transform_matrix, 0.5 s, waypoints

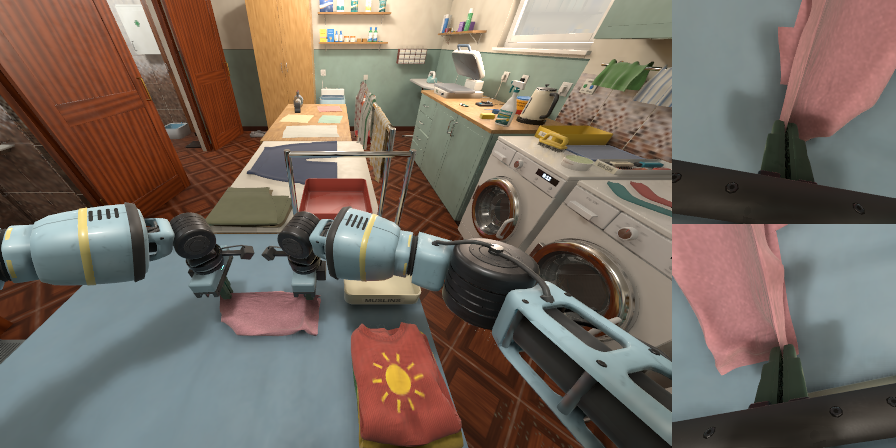R 522 67 847, 3 0 -100, 100 0 3, 2. L 523 280 847, 5 0 -100, -100 -4 -5, 2. Base. Head 0 39. Camera 188 0 1348, 78 0 -63, 0 -100 0
right matrix: 0.003 0.999 0.032 0.522 1.000 -0.003 -0.003 0.067 -0.003 0.032 -0.999 0.847; gripper: 0.002
left matrix: 0.044 -0.998 0.046 0.523 -0.999 -0.045 -0.004 0.280 0.007 -0.046 -0.999 0.847; gripper: 0.002
base: 0.000 0.000 0.000
head: -0.001 0.682

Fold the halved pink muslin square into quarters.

right matrix: 0.003 0.997 0.080 0.482 1.000 -0.002 -0.009 0.066 -0.009 0.080 -0.997 0.909; gripper: 0.000
left matrix: -0.011 -0.995 0.096 0.490 -1.000 0.011 -0.004 0.281 0.003 -0.097 -0.995 0.910; gripper: 0.000
head: -0.001 0.684
